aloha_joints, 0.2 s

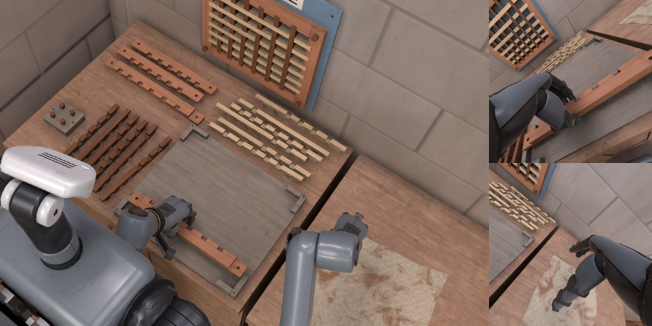R joints -5 48 10 137 43 -88 25, 472 -343 1073, -1 0 -100, 100 3 -1, 96, tips 17 -13 122, 29 106 123, 6 107 125, -13 40 67. L joints 8 29 -75 132 -25 -95 78, 331 -3 928, 6 -5 -100, -100 -3 -6, 27, tips 17 -26 123, 26 -70 124, 6 -70 124, -13 -42 57. Torso joints 739. Base. Camera -75 -387 2264, 43 24 -87, 59 -81 7
[0.133, 0.512, -1.312, 2.300, -0.442, -1.655, 1.366, 0.29, 0.017, -0.026, 0.123, 0.026, -0.070, 0.124, 0.006, -0.070, 0.124, -0.013, -0.042, 0.057, -0.089, 0.845, 0.166, 2.383, 0.755, -1.529, 0.441, 1.00, 0.017, -0.013, 0.122, 0.029, 0.106, 0.123, 0.006, 0.107, 0.125, -0.013, 0.040, 0.067, 0.739, 0.000, 0.000, 0.000]

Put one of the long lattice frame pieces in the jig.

[0.122, 0.520, -1.321, 2.288, -0.455, -1.635, 1.380, 0.13, 0.022, -0.063, 0.107, 0.024, -0.050, 0.118, 0.006, -0.051, 0.116, -0.013, -0.041, 0.057, -0.089, 0.845, 0.166, 2.383, 0.755, -1.530, 0.441, 1.00, 0.017, -0.013, 0.122, 0.029, 0.106, 0.124, 0.006, 0.107, 0.125, -0.013, 0.040, 0.067, 0.739, 0.000, 0.000, 0.000]
